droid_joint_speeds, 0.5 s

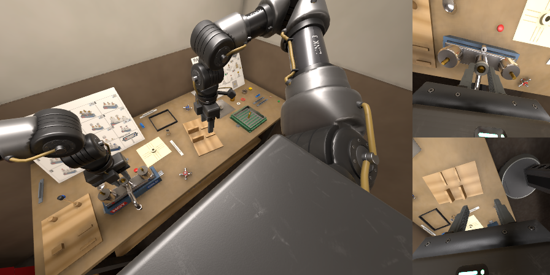R joints 122 46 -117 135 -73 13 101, 399 -300 233, 0 0 -100, -96 27 0, 57. L joints 101 9 -111 107 -69 4 6, 461 70 130, 0 0 -100, -2 -100 0, 30. Torso joints 754. Base. Camera 107 -49 643, 47 -40 -79, -65 -76 0

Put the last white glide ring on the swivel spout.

[0.00, 0.00, 0.00, 0.00, 0.00, 0.00, 0.00, 0.48, -0.02, 0.00, -0.01, -0.02, 0.01, -0.02, -0.01, 0.81, 0.000, 0.000, 0.000, 0.000]
